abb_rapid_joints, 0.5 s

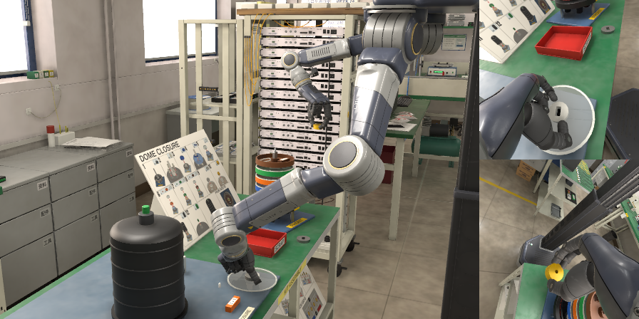R joints 54 86 -105 66 111 -107 -149, 410 -363 287, 0 0 -100, -95 32 0, 24, tips 15 25 124, 24 64 125, 6 63 126, -10 42 56, -22 42 51. L joints 78 39 -99 51 98 -62 -74, 362 280 13, -31 -26 -91, -69 73 2, 24, tips 16 -20 107, 17 -72 107, 6 -45 63, -10 -43 56, -22 -41 51. Torso joints 770. Base. Camera -111 1341 611, 42 -87 -25, -90 -44 0
T_ROB_R: MoveAbsJ [54.0,86.0,-104.8,65.6,111.0,-107.0,-149.2], vmax, fine, tool0;
T_ROB_R: g_MoveTo 23.6;
T_ROB_R: Set_thumb [15.4,25.0,124.3];
T_ROB_R: Set_index [24.1,63.7,125.4];
T_ROB_R: Set_middle [5.9,63.4,125.6];
T_ROB_R: Set_ring [-9.7,42.4,56.0];
T_ROB_R: Set_little [-21.8,41.9,50.9];
T_ROB_L: MoveAbsJ [77.7,38.9,-99.1,51.0,97.8,-61.6,-74.1], vmax, fine, tool0;
T_ROB_L: g_MoveTo 23.6;
T_ROB_L: Set_thumb [16.4,-20.0,106.7];
T_ROB_L: Set_index [16.6,-72.2,107.4];
T_ROB_L: Set_middle [6.2,-44.9,63.1];
T_ROB_L: Set_ring [-9.8,-42.8,55.9];
T_ROB_L: Set_little [-21.7,-41.5,51.3];
Set_torso [770.4];
Set_base [0.0,0.0,0.0];

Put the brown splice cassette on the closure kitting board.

T_ROB_R: MoveAbsJ [54.0,86.0,-104.8,65.5,111.1,-107.0,-149.2], vmax, fine, tool0;
T_ROB_R: g_MoveTo 8.8;
T_ROB_R: Set_thumb [17.4,42.1,120.1];
T_ROB_R: Set_index [22.4,53.7,122.4];
T_ROB_R: Set_middle [5.7,56.5,123.0];
T_ROB_R: Set_ring [-10.6,42.1,56.0];
T_ROB_R: Set_little [-21.4,41.9,50.8];
T_ROB_L: MoveAbsJ [77.9,43.2,-103.6,67.8,94.2,-60.9,-59.1], vmax, fine, tool0;
T_ROB_L: g_MoveTo 22.9;
T_ROB_L: Set_thumb [16.1,-20.0,106.6];
T_ROB_L: Set_index [16.2,-73.3,107.3];
T_ROB_L: Set_middle [6.2,-44.1,72.5];
T_ROB_L: Set_ring [-9.8,-40.7,62.1];
T_ROB_L: Set_little [-20.7,-38.1,56.4];
Set_base [0.1,-0.1,0.0];
